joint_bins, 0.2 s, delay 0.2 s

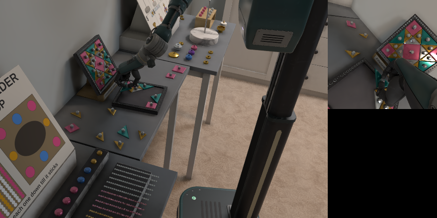R joints 59 53 -106 106 7 -48 92, 483 -164 839, 5 1 -100, 100 8 5, 2, tips 18 34 106, 19 57 108, 7 45 65, -10 42 58, -22 42 52. Torso joints 828. Base. Camera 333 1042 1640, -1 -80 -60, -100 -5 8

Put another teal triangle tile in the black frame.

123 125 129 121 123 131 131 1 128 128 128 128 128 128 128 128 128 128 128 128 128 128 128 128 128 128 128
